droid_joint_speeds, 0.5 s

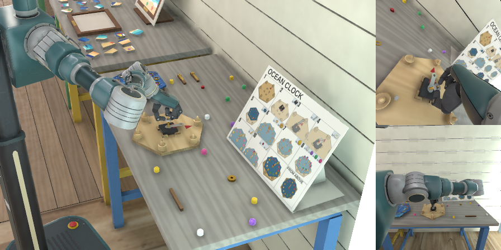R joints 35 81 -60 138 28 -80 87, 391 -293 57, -3 -8 -100, 91 -41 0, 7, tips 18 31 107, 18 61 108, 6 44 64, -10 42 58, -21 41 52. Torso joints 734. Base. Camera -460 -1565 1049, 50 67 -55, 81 -59 0

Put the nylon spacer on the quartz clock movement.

[-0.10, -0.06, -0.07, -0.08, -0.18, 0.06, 0.06, 0.96, -0.002, -0.005, 0.002, 0.001, 0.002, 0.001, 0.000, 0.000, 0.002, -0.002, 0.003, -0.001, 0.000, 0.000, 0.000, 0.000, 0.000, 0.000, 0.000]
